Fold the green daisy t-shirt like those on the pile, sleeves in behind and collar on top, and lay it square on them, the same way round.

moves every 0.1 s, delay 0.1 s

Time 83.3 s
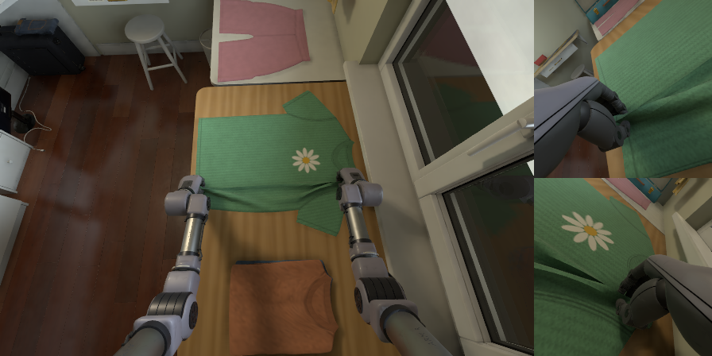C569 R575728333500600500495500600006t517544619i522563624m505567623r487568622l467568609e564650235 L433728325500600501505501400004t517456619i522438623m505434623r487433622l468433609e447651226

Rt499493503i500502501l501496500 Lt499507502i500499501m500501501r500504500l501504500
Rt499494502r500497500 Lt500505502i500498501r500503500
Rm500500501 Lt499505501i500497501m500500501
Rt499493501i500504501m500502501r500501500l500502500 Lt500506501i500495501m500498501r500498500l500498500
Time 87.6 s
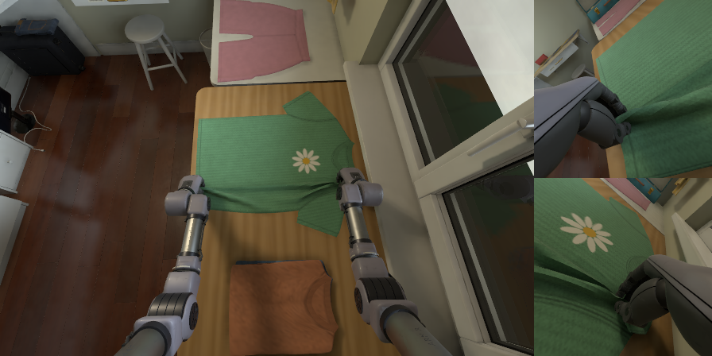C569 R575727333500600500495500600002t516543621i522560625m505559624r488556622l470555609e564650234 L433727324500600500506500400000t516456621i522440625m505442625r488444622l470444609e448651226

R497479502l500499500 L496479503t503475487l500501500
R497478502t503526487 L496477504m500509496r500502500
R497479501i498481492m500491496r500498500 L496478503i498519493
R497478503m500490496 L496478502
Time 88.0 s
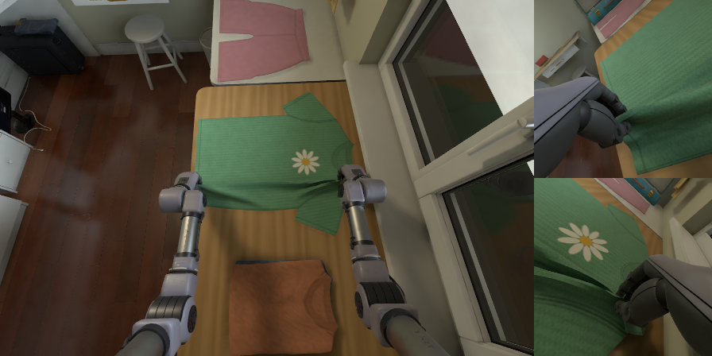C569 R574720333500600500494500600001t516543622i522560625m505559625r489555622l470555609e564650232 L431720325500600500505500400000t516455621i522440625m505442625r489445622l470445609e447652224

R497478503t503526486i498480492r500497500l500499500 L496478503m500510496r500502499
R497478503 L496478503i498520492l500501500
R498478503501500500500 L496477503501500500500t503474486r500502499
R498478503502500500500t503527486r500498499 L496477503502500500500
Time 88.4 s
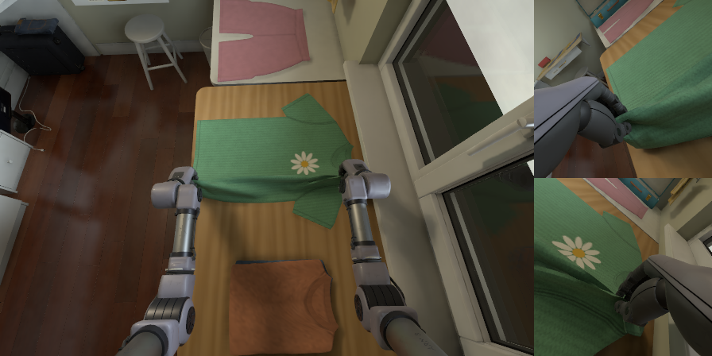C569 R573711334500600500494500600001t516543622i522560626m505558625r489554623l470554609e564651231 L430711326500600500505500400000t516456622i522440626m505442625r489446622l470446609e446652224

R498478502502500500500 L496478503502500501500r500502500
R497478503502500500500i498479492m500490495 L496479503502500501500
R497477504502500500500 L496478504502500500500
R497478504502500501500m500489495l500499500 L496478504503500500500
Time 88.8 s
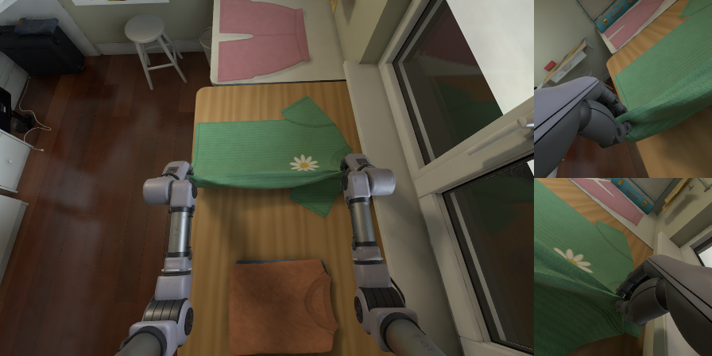C569 R572703335500600502494498600001t516544622i522560626m505559626r489554622l471554609e563651230 L429703327499600502505502400000t516456622i522441626m505442625r489446622l471446609e445652223

R497478504503500501500r500498499 L496478504503500500500
R498478504504500500500t503528485 L497478504503500500500
R497480504503500500500i498478491 L497479504503500500500
R497484503502500500500 L497483503503500500500
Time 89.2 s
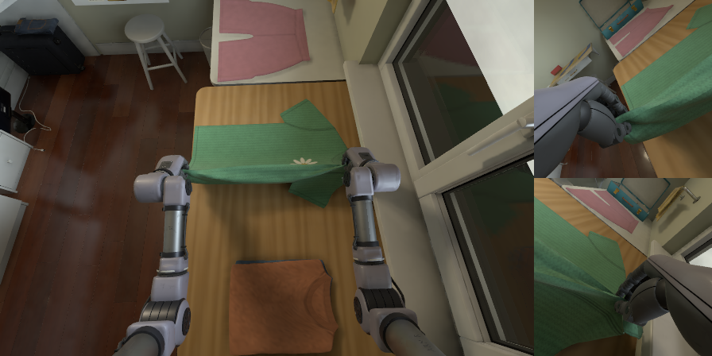C569 R571692337500600507494493600001t516543622i522560626m505558625r489553622l471553609e563651230 L427692329499600507505507400000t516456622i522441626m505442625r489446623l471446609e443652223

R498487503502500500500 L498488502502500500500
hold
hold
R501500500 L500500500
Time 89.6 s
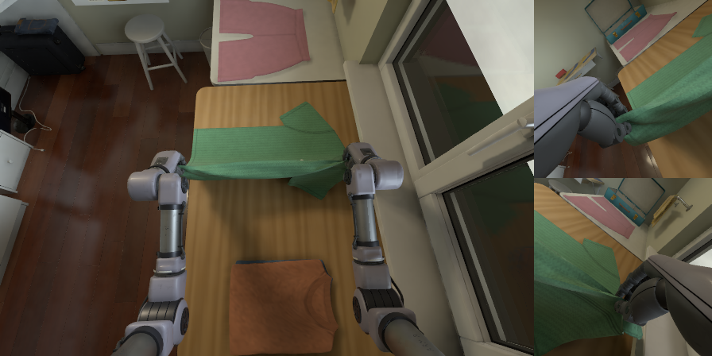C569 R570687338500600510494490599001t516543622i522560626m505558626r489553622l471553609e562651230 L426687330499600510505510401000t516456622i522441626m505442625r489446623l471446609e443652223

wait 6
R500499500 L500499500
R500494500501500500500 L500494500501500500500
R500488500502500500500 L499488500502500500500
R500481500504500500500 L499481500504500500500
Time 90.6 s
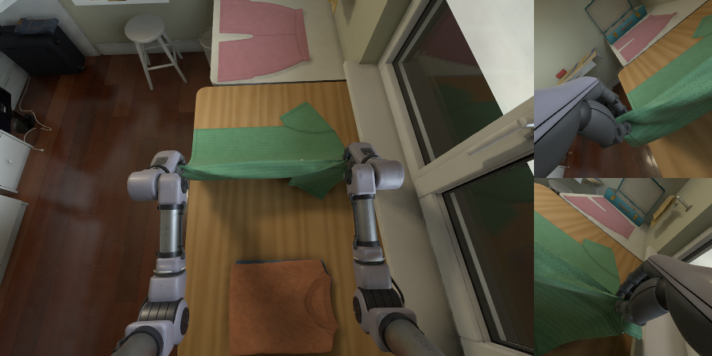C569 R570686338499599510494490599001t516543622i522560626m505558626r489553622l471553609e563651230 L426686330499599510505510401000t516456622i522441626m505442625r489446623l471446609e443652223

R500475501505500500500 L499475501505500500500
R501472501505500500500 L499472501505500500500
R501471501505500501500 L499471501505500501500
R501472500505500501500r500498500 L499472500505499501500
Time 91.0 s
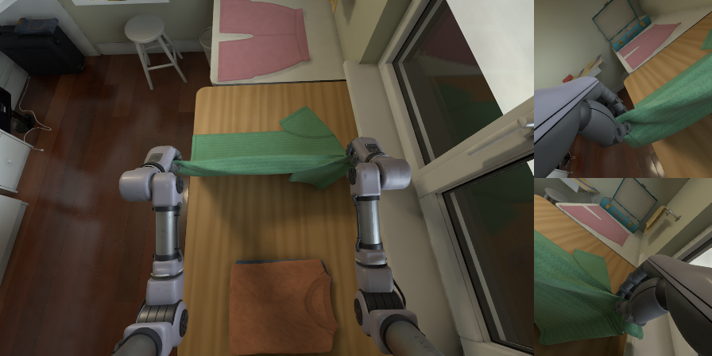C569 R570676338499599516494484599001t516544622i522560626m505558626r489553622l471553609e563651229 L426676330499599516505516401000t516456622i522440626m505442625r489446623l471446609e442652222

R500473499505500500500 L500472499505499500500
R500472499505500500500 L500472500505500500500
R500472500505500501500m500488495 L499472500505500500500
R501472500506500501500r500498499 L499472500506500500500
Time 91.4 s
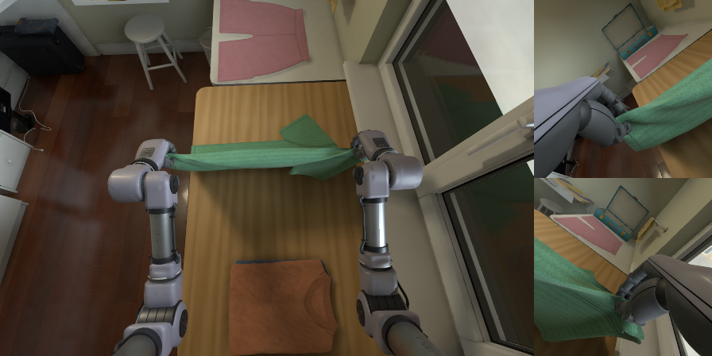C569 R570665338499597523494477597001t516544622i522560626m505559626r489553623l471553609e565651228 L425665331498597524506524403000t516456622i522440626m505442625r489446623l471446609e442652222

R501473499506500500500l500499500 L500473499506500500500
R500473499505500500500 L500473499505500500500
R500472499505500500500r500498499 L500472499505500501500
R501472499506500500500 L499472499506500501500
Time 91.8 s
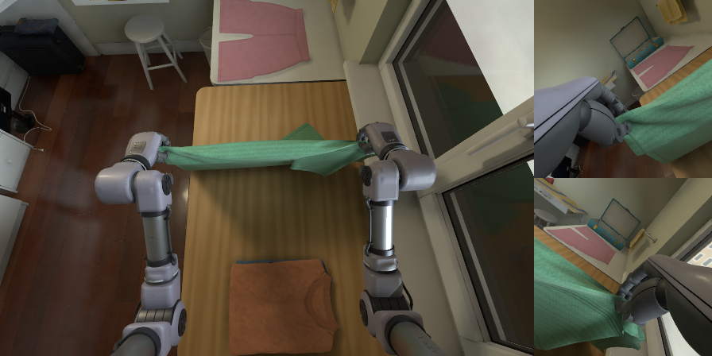C569 R570653338498595531495469595000t516544622i522560626m505558626r489553622l471552609e566651229 L425653331498595531506531405000t516456622i522440626m505442625r489446622l471446609e441652223

R501471498506500500500 L499472498506500500500
R500472498506500501500 L500473498506500500500
R500472499506500501500 L500472498506500500500
R501473498506500500500 L500473497506500500500
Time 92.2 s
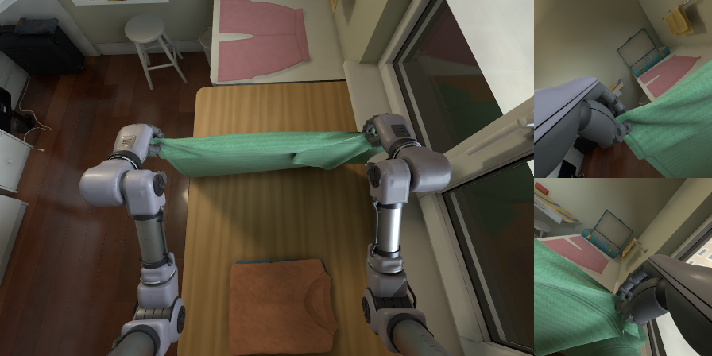C569 R570641338498592539495461592000t516544622i522560626m505558626r489553622l471552609e568651230 L425641330498592539505540408000t516456622i522440626m505442625r489446622l471446609e440651224

R501472497506500500500 L499472497506500501500
R500473497506500500500 L499472497506500501500
R500472497506500500500 L500472497506500500500
R500472497506500501500 L500473497506500500500
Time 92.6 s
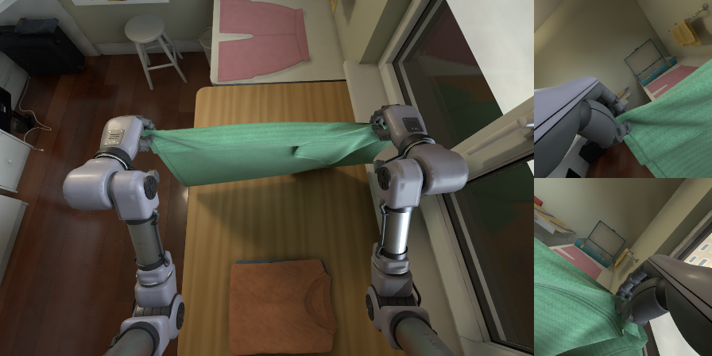C569 R570629337498588547495453588000t516544622i522560626m505558626r489552622l471552609e570650231 L425629329497588547505547412000t516456622i522440626m505442625r489446622l471446609e440651226

R501473496506500501500t504528485 L500473497506500500500
R501472496506500500500 L500472496506500500500
R500472496507500500500 L500472496506500500500
R500473496507500500500 L500473496506500501500
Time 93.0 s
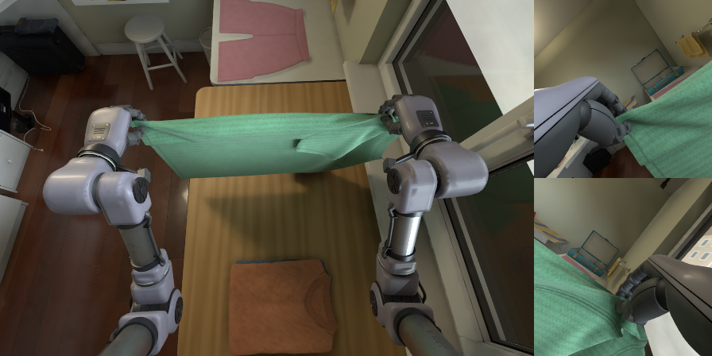C569 R570617336497584555495445584000t516544622i522559626m505558626r489552622l471552609e572649234 L425617328497584555505555417000t516456622i522440626m505442625r489446622l471446609e439650229

R501473496506500501500i498478490 L500472495507500501500
R501473496506500501500 L500473495507500500500
R501473496506500500500 L500474496506500500500
R500477495506500500500m500488494 L500478496505500500500
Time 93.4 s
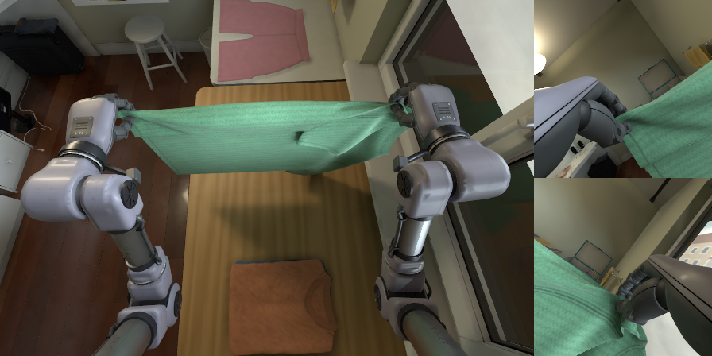C569 R571606334496578562496438578000t516545622i522560626m505558626r489552622l471552609e575647236 L425606326496578562504563422000t516456622i522440626m505442625r489446622l471446609e438649232

R500484497504500500500 L500484497504500500500
R500492498502500500500 L500492498
hold
hold
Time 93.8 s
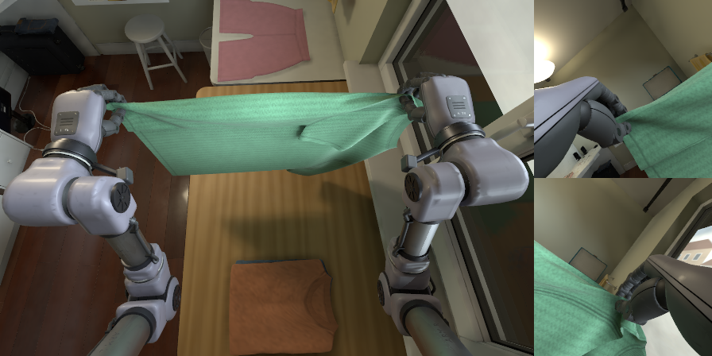C569 R571598333496574567496433574000t516545622i522560626m505558626r489552622l471552609e576646238 L425599325496574567504567426000t516456622i522440626m505442625r489446622l471446609e437648235

hold
hold
hold
hold
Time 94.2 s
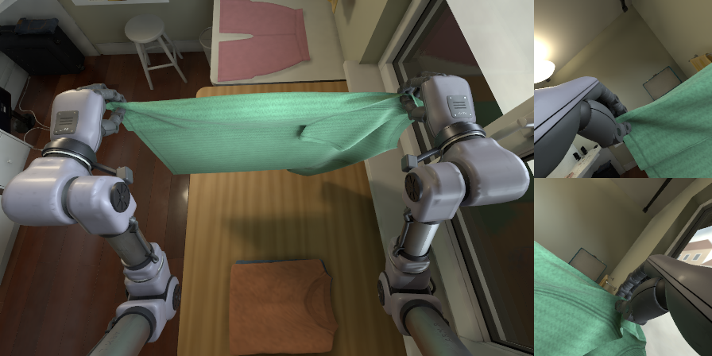C569 R571598333496574567496433574000t516545622i522560626m505558626r489552622l471552609e576646238 L425598325496574567504567426000t516456622i522440626m505442625r489446622l471446609e437648235

hold
hold
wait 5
R500503504 L500503504
R500507508 L499507507
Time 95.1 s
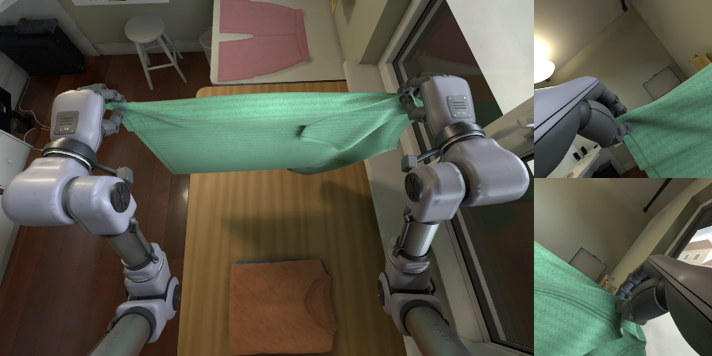C569 R571599333496574567496433574000t516545622i522560626m505558626r489552622l471552609e576646238 L425599325496574567504567426000t516456622i522440626m505442625r489446622l471446609e437648235

R500511512499501500500 L499511512499500500500
R499514514498501500500 L499513515
R499515517 L499514517499500500500
R500516518499500500500 L499516517
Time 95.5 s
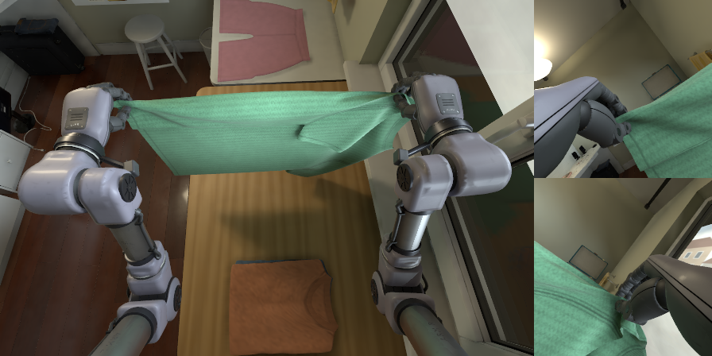C569 R570604339497575565496434575000t516545622i522560626m505558626r489552622l471552609e573647239 L425603331496575566504566425000t516456622i522440626m505442625r489446622l471446609e438648235

R500515517 L499515517499500500500
R499515517499500500500 L499515517
R499515518 L499515518499500500500
R499514518 L499515517
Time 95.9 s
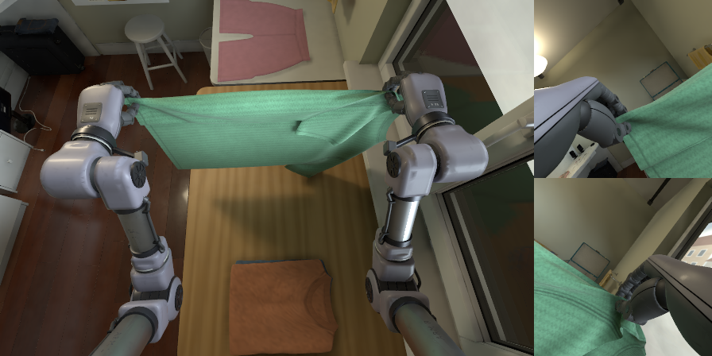C569 R570610345496576565496435576000t516545622i522560626m505558626r489552622l471552609e570647240 L425609337496576565504565424000t516456622i522440626m505442625r489446622l471446609e439648235

R499514518499500500500 L499514518
R499515517 L499514517499500500500
R500515518 L499515518
R500514517499500500500 L499515517
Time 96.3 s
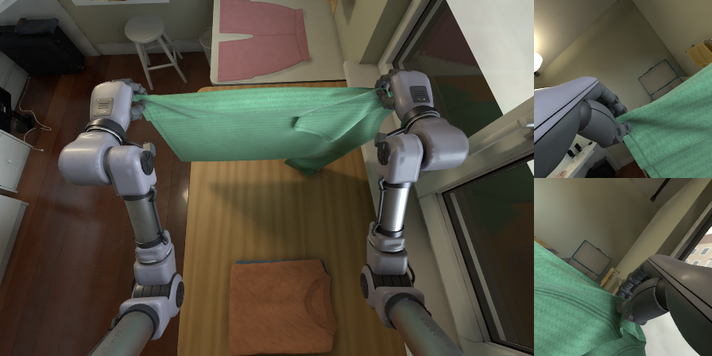C569 R569617353496577563496436577000t516545622i522560626m505558626r489552622l471552609e567647242 L424616345497577563504563423000t516456622i522440626m505442625r489446622l471446609e439647236

R499514517 L499514517
R499514517 L499514518499500500500
R499515517499501500500 L499515517
R499515518 L499515517499500500500
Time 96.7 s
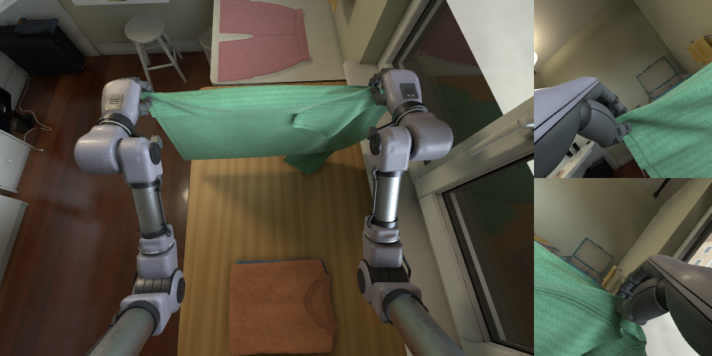C569 R569623361496578563496437578000t516545622i522560626m505558626r489552622l471552609e565646245 L424623353497578562504563422000t516456622i522440626m505442625r489446622l471446609e440646239

R499515517 L499515517
R500515517 L499515517499500500500
R500515516499500500500 L499516516
R499516516 L499516517499500500500
